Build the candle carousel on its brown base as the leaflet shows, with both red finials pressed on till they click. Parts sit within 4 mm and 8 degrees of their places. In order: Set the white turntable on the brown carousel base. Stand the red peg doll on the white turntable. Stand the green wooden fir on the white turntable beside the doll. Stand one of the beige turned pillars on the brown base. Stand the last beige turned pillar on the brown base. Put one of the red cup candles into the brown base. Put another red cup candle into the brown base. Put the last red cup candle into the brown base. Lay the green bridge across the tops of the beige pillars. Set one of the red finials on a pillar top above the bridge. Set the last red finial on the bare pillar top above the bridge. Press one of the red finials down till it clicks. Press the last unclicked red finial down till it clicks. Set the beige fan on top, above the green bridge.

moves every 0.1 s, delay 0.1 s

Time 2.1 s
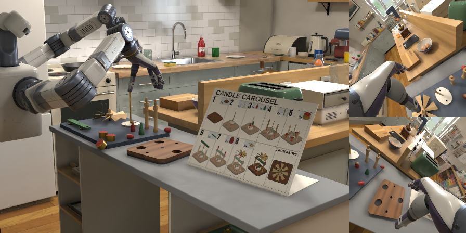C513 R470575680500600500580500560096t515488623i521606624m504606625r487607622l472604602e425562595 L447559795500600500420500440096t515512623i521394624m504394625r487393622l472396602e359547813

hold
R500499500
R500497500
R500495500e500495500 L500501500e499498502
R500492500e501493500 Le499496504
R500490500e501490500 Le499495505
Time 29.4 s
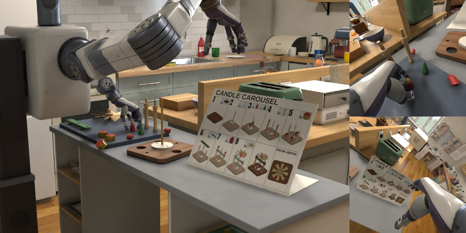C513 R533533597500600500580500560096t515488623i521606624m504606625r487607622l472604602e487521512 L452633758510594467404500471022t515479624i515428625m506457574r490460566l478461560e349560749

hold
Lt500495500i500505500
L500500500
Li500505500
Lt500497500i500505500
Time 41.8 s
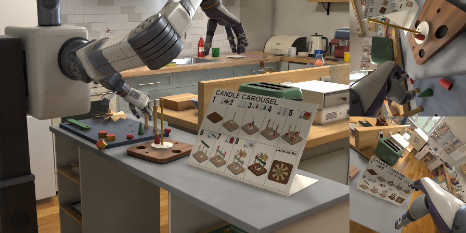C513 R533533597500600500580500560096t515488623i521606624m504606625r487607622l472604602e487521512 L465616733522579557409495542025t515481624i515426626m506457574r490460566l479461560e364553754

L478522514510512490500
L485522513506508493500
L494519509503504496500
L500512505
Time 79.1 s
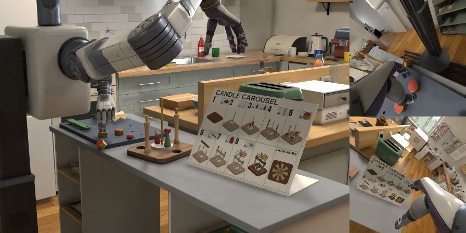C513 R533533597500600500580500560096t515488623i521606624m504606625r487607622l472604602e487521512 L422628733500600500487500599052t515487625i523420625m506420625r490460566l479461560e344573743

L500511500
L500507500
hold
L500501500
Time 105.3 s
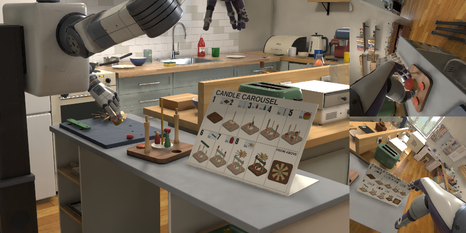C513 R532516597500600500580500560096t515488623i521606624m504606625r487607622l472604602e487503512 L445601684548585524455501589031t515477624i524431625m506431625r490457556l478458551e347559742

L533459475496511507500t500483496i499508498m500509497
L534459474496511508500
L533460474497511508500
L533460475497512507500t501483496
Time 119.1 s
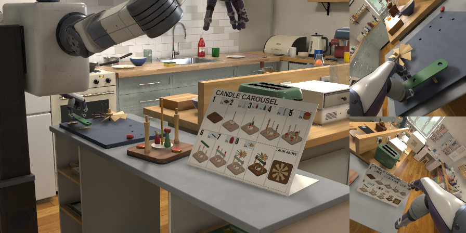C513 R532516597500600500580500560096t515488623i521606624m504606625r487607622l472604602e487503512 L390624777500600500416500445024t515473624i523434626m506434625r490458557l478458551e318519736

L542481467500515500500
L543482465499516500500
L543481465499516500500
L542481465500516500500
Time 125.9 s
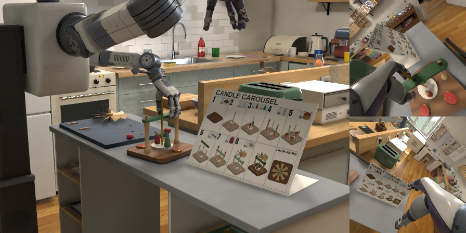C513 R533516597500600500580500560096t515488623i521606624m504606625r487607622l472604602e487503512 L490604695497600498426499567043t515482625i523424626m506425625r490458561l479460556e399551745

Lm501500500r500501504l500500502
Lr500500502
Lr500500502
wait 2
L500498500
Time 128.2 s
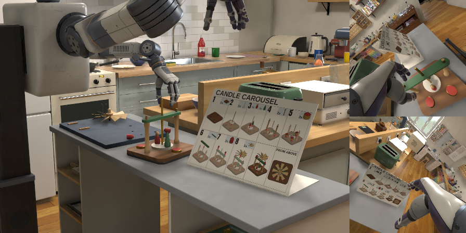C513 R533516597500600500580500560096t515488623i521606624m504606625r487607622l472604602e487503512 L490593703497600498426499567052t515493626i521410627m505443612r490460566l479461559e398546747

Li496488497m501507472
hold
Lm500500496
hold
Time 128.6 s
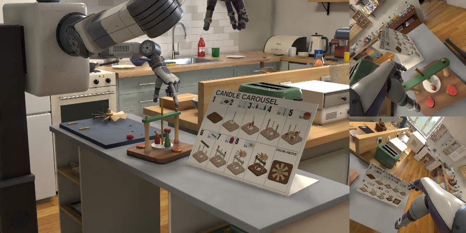C513 R533516597500600500580500560096t515488623i521606624m504606625r487607622l472604602e487503512 L490593703497600498426499567072t515512623i516394624m506456575r490460566l479461559e398546747

hold
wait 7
L499500504501502499500t500487502i499513502
L499500509503505498500t500483502i499517502
L497500517505509497500t500485501i499515501
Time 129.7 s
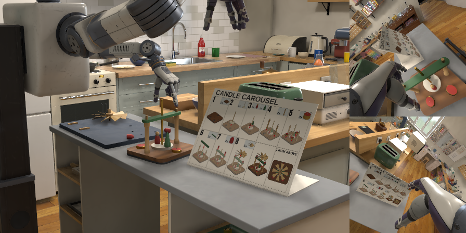C513 R533516597500600500580500560096t515488623i521606624m504606625r487607622l472604602e487503512 L490593705498600499428499569056t515502625i515406626m506456574r490460566l479461559e397546747

L496501523507513495500t500490500i500511500
L496504527509516494500t500489500i500510500
L496507528509517493500t500487500i500511500
L496512527509517493500t500489500i500511500
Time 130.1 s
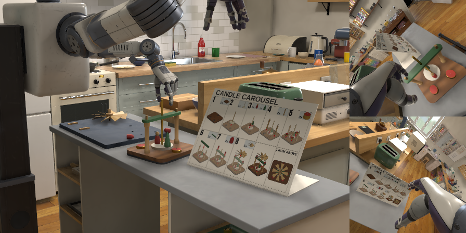C513 R533516597500600500580500560096t515488623i521606624m504606625r487607622l472604602e487503512 L489594715507599510443496582034t515487625i515420626m506456574r490460566l479461559e395546748

L495516525508517492500t500491500i500505500e490502502
L495518524508517491500t500498500i500506500
L495519525507517491500t500498500
L495520525506517491500t501498499i501505499
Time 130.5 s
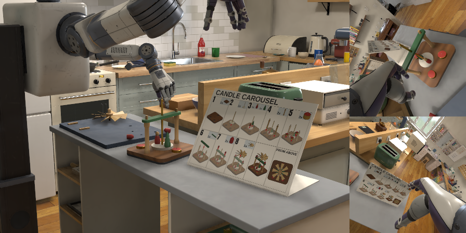C513 R533516597500600500580500560096t515488623i521606624m504606625r487607622l472604602e487503512 L487601725522596517462492592023t515480625i515428626m506457574r490460566l479461559e390548749

L495521525506517490500t501491498i501510498m500500498r500499498l500500499
L495521525506517490500t500499500i499500500m500500501r500499500l501500500
L496520525505517490500i499497501m500500501
L496520525504517489500r500500501l500500501
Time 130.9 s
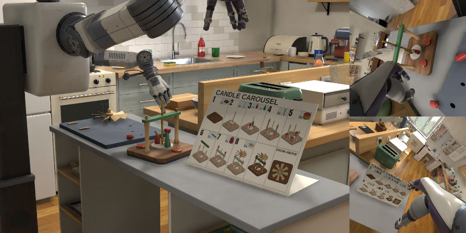C513 R533516597500600500580500560096t515488623i521606624m504606625r487607622l472604602e487503512 L486609735538591517483489598019t515477624i515430625m506457574r490459566l479461559e387552748

L495521525504517489500t500501500i500499500
L495521526504517489500
L496521526503517489500
L496521525502517489500
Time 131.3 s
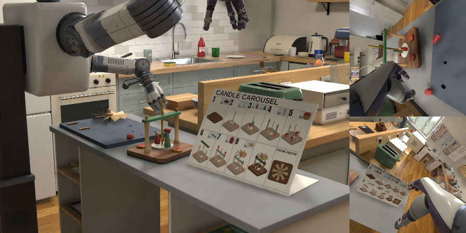C513 R533516597500600500580500560096t515488623i521606624m504606625r487607622l472604602e487503512 L485617745555583510505485599020t515478624i515429625m506457574r490460566l478461560e386557746

L498521524501516489500
L500520516501511493500
L503518508501505496500
L503511502
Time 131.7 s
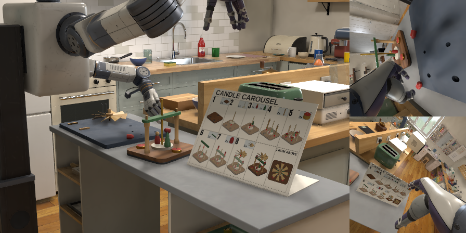C513 R533516597500600500580500560096t515488623i521606624m504606625r487607622l472604602e487503512 L485624751564577501518483597020t515478624i515429625m506457574r490460566l478461560e390561743

hold
L500500500500500500500
L500500500
hold
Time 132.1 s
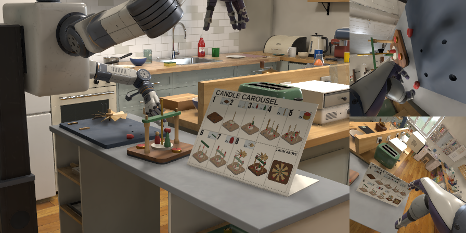C513 R532516597500600500580500560096t515488623i521606624m504606625r487607622l472604602e487503512 L485626751565576501518483597020t515478624i515429625m506457574r490460566l478461560e391561742

hold
L501503500
L503506500
L504511500
L506514501500499501500
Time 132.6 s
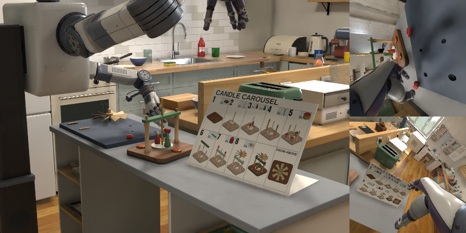C513 R533516597500600500580500560096t515488623i521606624m504606625r487607622l472604602e487503512 L486627751565576501518483597020t515478624i515429625m506457574r490460566l478461560e393562741

L506516500
L505514500e511501496
L503510500
L502506501
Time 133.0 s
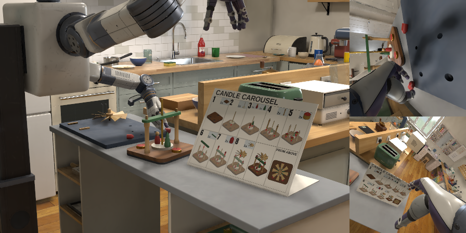C513 R533516597500600500580500560096t515488623i521606624m504606625r487607622l472604602e487503512 L488632751564577501518483597020t515478624i515429625m506457574r490460566l478461560e397563740

hold
hold
hold
Lt500495500i500505500
hold
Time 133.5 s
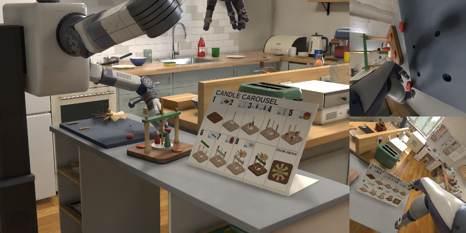C513 R533516597500600500580500560096t515488623i521606624m504606625r487607622l472604602e487503512 L488634752564577502518483597020t515477624i515429625m506457574r490460566l478461560e398563739

Lt500495500i500506500
Lt500496500i500506500
Lt500496500i500506500
Lt500496500i500506500
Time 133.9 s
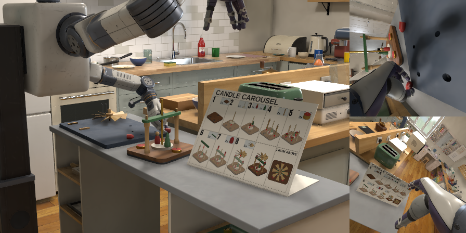C513 R533516597500600500580500560096t515488623i521606624m504606625r487607622l472604602e487503512 L488634752564577502518483597010t515471624i515436626m506457574r490460566l478461560e398563739

Lt500500499i500502500
Lt500495499i501506498m500500499r500500499l501500499
Lt501490497i502511496m500500497r500500497l501500497
Lt501487496i502513495
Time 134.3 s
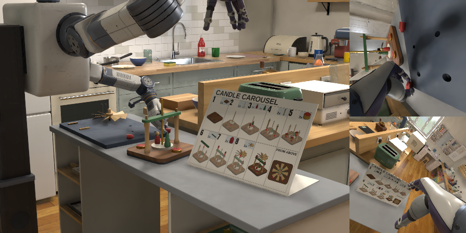C513 R533516597500600500580500560096t515488623i521606624m504606625r487607622l472604602e487503512 L488634752564577502518483597008t515471624i516439626m506456574r490460565l479461559e398563739

Lt501487496i502511496m500500497r500500497l501500497
Lt501486496i502512496m500500497r500500497l500500498
Lm500500497l500500498
Lt501487497m500500497r500500497l500500498
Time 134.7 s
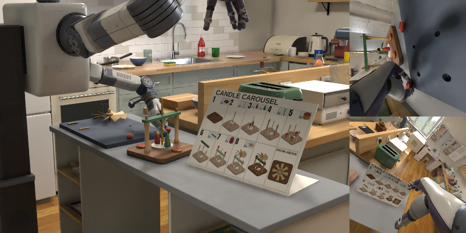C513 R533516597500600500580500560096t515488623i521606624m504606625r487607622l472604602e487503512 L488634752564577502518483597007t515470624i516440625m506456570r490460562l479461556e398563739

hold
Lm500500497r500500497l500499498
L500498500
L500494500m500500497r499499498l500499498
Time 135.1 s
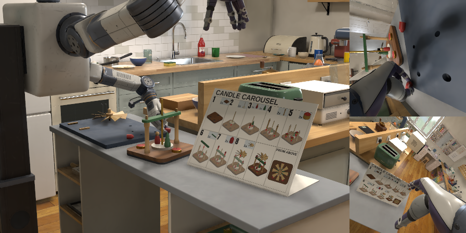C513 R533516597500600500580500560096t515488623i521606624m504606625r487607622l472604602e487503512 L488634752564577502518483597007t515470624i516440625m506456567r491460558l479460553e398563739

L500486498500500501500
L500478495501499503500t502487496m500499497l500499499
L499472488501497507500r500499499l500499499
L497469478501495512500
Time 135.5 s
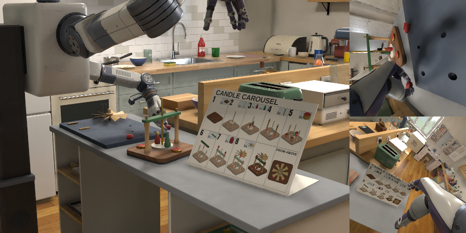C513 R533516597500600500580500560096t515488623i521606624m504606625r487607622l472604602e487503512 L488628750562579503517483597007t515470624i516440625m506455563r490459557l478459552e395560742

L496468470500493516500
L496468467500492518500r500498499
L496468467500492519500e507478507
L496467467500492519500
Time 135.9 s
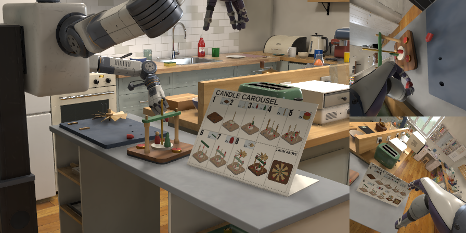C513 R532516597500600500580500560096t515488623i521606624m504606625r487607622l472604602e487503512 L486616739543590509511485598008t516470624i516439625m506455563r490457556l478458551e394553746

L496467467499492519500
L496468467498492519500
L496468467498492519500
L496468468498492519500
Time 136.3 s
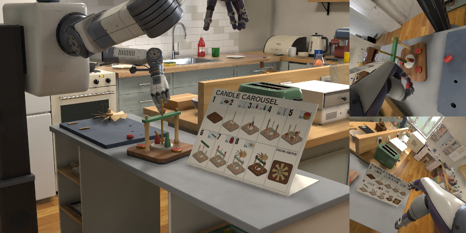C513 R533516597500600500580500560096t515488623i521606624m504606625r487607622l472604602e487503512 L483603726518598511504488599008t516470624i516439625m506455563r490457556l478458551e401546746

L497468467497492519500
L497468468497492519500e523484494
L496469468497492519500e523484493
L496470469496492519500e522486492
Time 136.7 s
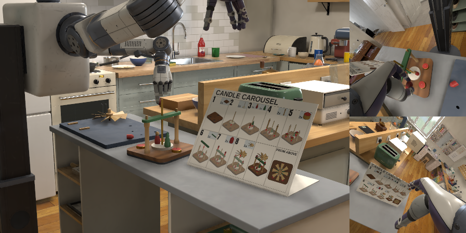C513 R533516597500600500580500560096t515488623i521606624m504606625r487607622l472604602e487503512 L481590713491599509496491600008t516470624i516439625m506455563r490457556l478458551e409540744

L496471468495492518500
L496473469495492518500
L496479469495492518500
L496488468495492518500
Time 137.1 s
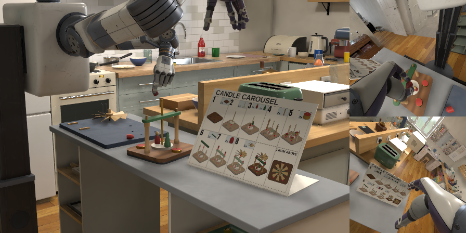C513 R533516597500600500580500560096t515488623i521606624m504606625r487607622l472604602e487503512 L478579700466594500487495599008t516470624i516439625m506455563r490457556l478458551e417537740

L496499468494492518500
L495510468493492518500
L495520467493492518500
L495527468493492517500e508522487
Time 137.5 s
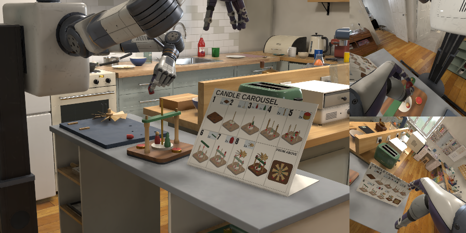C513 R533516597500600500580500560096t515488623i521606624m504606625r487607622l472604602e487503512 L476579687445582488477498597008t516470624i516439625m506455563r490457556l478458551e422542735

L495530472494493515500
L496529478495495511500
L497524486496497507500
L499518494498498503500
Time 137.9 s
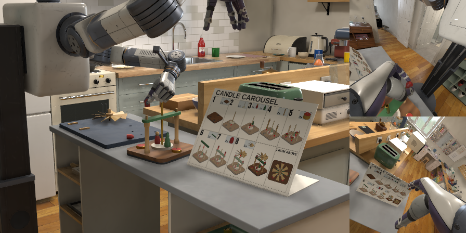C513 R533516597500600500580500560096t515488623i521606624m504606625r487607622l472604602e487503512 L473590676432569477469501595008t516470624i516439625m506455563r490457556l478458551e423551731

L500511499
hold
hold
L500500500
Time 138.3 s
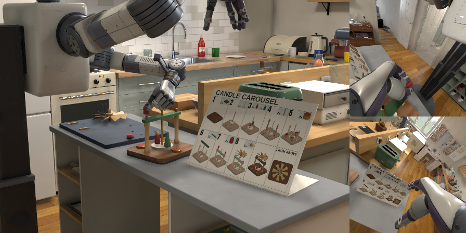C513 R533516597500600500580500560096t515488623i521606624m504606625r487607622l472604602e487503512 L473593675431568475468501595008t516470624i516439625m506455563r490457556l478458551e423552730

hold
Lt502485495i502515495
L500502500501500498500t502479493i503520492
L500503500501500497500t503478492i504521491
L499506500t502478492i504522491
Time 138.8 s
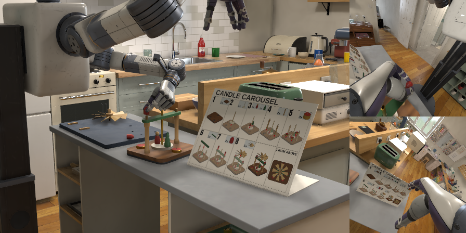C513 R533516597500600500580500560096t515488623i521606624m504606625r487607622l472604602e487503512 L473594675432570476467501595007t516469624i516440625m506455563r490457556l478458551e423552730

L499508501500500499500
L500509501
L500508500
L500506499
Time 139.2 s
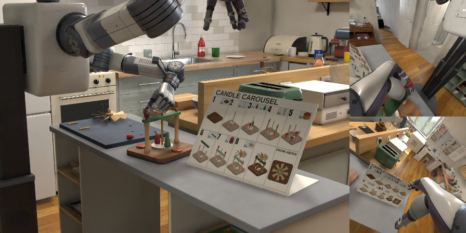C513 R533516597500600500580500560096t515488623i521606624m504606625r487607622l472604602e487503512 L473597676433570476467501595007t515469624i516440625m506455562r490457556l478458551e422554730

hold
L500501500
hold
hold
Lt502489497i502511497
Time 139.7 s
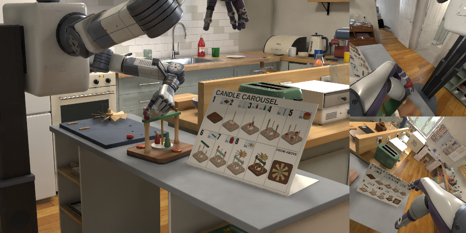C513 R533516597500600500580500560096t515488623i521606624m504606625r487607622l472604602e487503512 L473598675433570476467501595007t515469624i516440625m506455562r490457556l478458551e422554730

Lt500501500i499500500
Lt500502500i500498500
Lt500504500i500496500
Lt500507500i500492500m500500502r500501502l500501501
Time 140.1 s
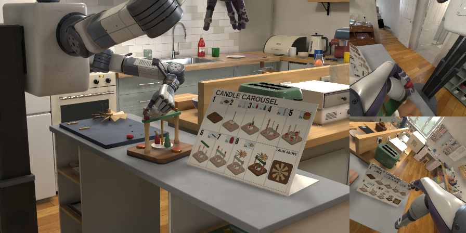C513 R533516597500600500580500560096t515488623i521606624m504606625r487607622l472604602e487503512 L473598675433570476468501595011t515472624i516437626m506455562r490457556l478458551e422554730

Lt500507500i500492500m500503504r500504504l501503503
Lt499503500i499495500m500500505r500501505l501502505
Lm500500506r500501503l500501503
Lm500500506r500499505l500500502
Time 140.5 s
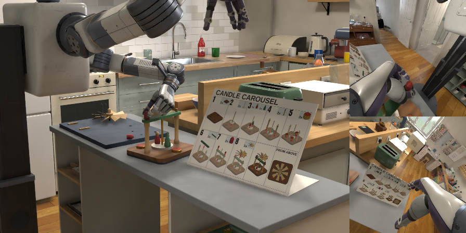C513 R533516597500600500580500560096t515488623i521606624m504606625r487607622l472604602e487503512 L473598675433570476467501595020t515477624i515430626m506456567r490459560l479461555e422554730

Lm500500503l500500502
Lm500500502
Lm500500502r500500502
Lm500500502l501500502
Lm500500502r500501501
L501497501r500501501
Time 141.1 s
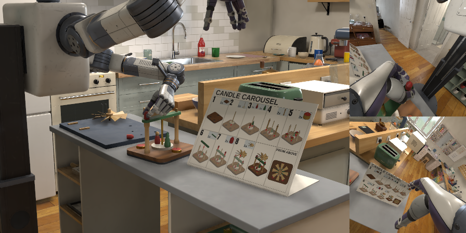C513 R533516597500600500580500560096t515488623i521606624m504606625r487607622l472604602e487503512 L473598675433570476467501595019t515477624i515429626m506457573r490459565l479461558e422554730

L503492501l500500501
L505484503e504489502
L503479506501502499500
L494477514505506498500
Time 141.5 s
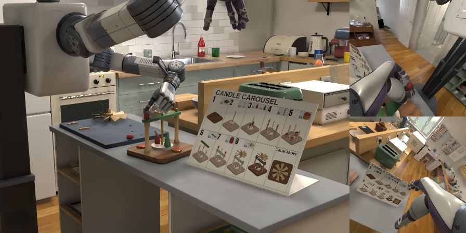C513 R533516597500600500580500560096t515488623i521606624m504606625r487607622l472604602e487503512 L474594676433570476468501595019t515477624i515429626m506457574r490460566l479461559e424551730

L481477522507510496500
L470479530510513495500m500500501
L464483534510514494500e476478525
L466492535510513494500
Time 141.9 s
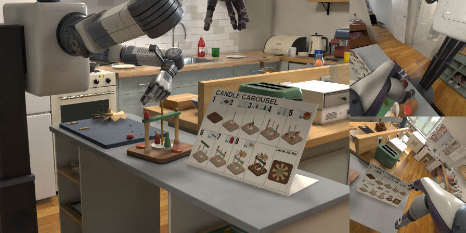C513 R533516597500600500580500560096t515488623i521606624m504606625r487607622l472604602e488503512 L466586686435576493481493598019t515477624i515429626m507457574r490460566l479461559e417543738

L472502535508511495500
L482517535506508497500
L490528535503505498500
L497540535502503499500
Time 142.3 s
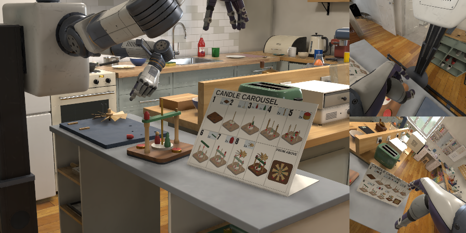C513 R532515597500600500580500560096t515488623i521606624m504606625r487607622l472604602e487503512 L457588701441580509494484598019t515477624i515429626m507457574r490460566l479461559e409542743

L500546535e498513497
L502548533e504514494
L503549533e506514492
L503548533500500500500
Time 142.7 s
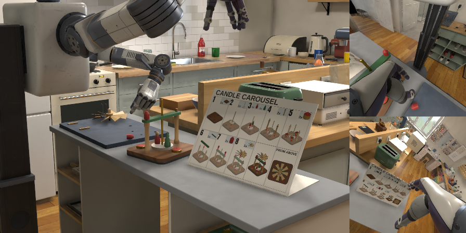C513 R533516597500600500580500560096t515488623i521606624m504606625r487607622l472604602e487503512 L457606715441580511495483598019t515477624i515429626m507457574r490460566l479461559e410548741

L502546531
L499537521
L497527511
L497514504
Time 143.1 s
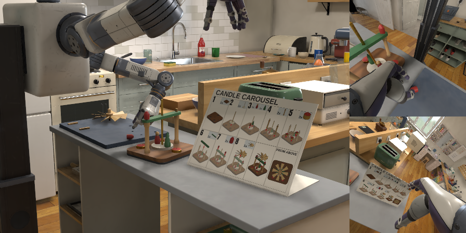C513 R533516597500600500580500560096t515488623i521606624m504606625r487607622l472604602e487503512 L457623725440580511495483598019t515477624i515429626m507457574r490460566l479461559e413554737

L499505501
hold
hold
hold
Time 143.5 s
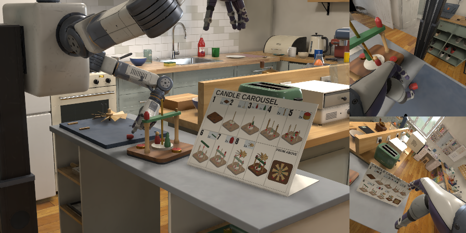C513 R533516597500600500580500560096t515488623i521606624m504606625r487607622l472604602e487503512 L456625725441580511495483598019t515477624i515429626m507457574r490460566l479461559e413554737

L499503500t500501501
L498507500
L496512500500501500500t500501500
L495514500
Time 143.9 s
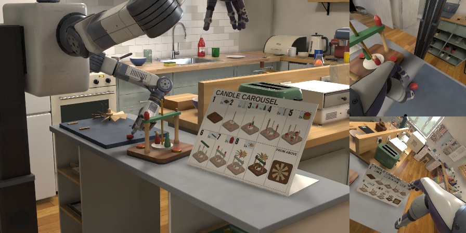C513 R533516597500600500580500560096t515488623i521606624m504606625r487607622l472604602e487503512 L456628726441580511495483598020t515478625i515429626m507457574r490460566l479461559e413556736

L495515501
L496513501
L497510501
L498507500
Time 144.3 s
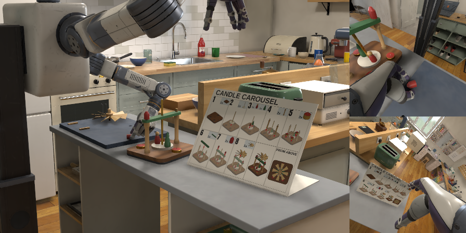C513 R533516597500600500580500560096t515488623i521606624m504606625r487607622l472604602e487503512 L454633726441580512496483598020t515478624i515429626m507457574r490460566l479461559e413558735

hold
hold
hold
Lt500495500i500506500
hold
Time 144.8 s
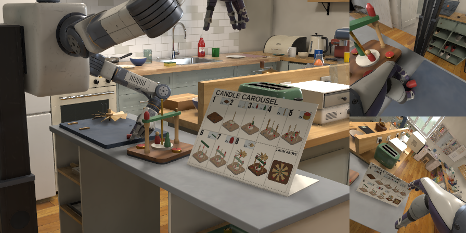C513 R533516597500600500580500560096t515488623i521606624m504606625r487607622l472604602e487503512 L454634726441580512496483598019t515477624i515430626m507457574r490460566l479461559e413559735

Li500506500
Lt501496500i501507500
Lt500496500i500502499
Lt500496500i500501499
